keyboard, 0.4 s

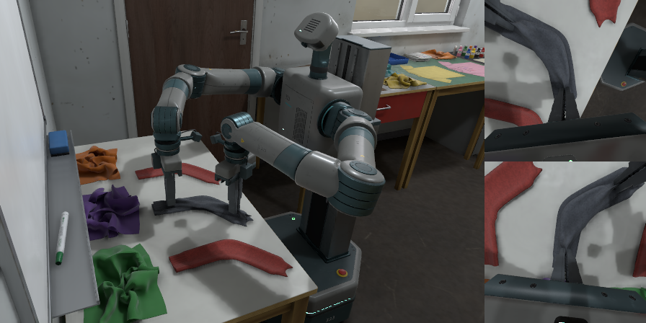R -181 660 912, 0 100 0, 36 0 -93, 3. L 10 661 888, 0 100 0, 59 0 81, 3. Base. Camera 1469, 2 49 87, 100 -5 0

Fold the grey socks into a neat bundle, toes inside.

R> f7 s1 x2 L> f7 s1 x3
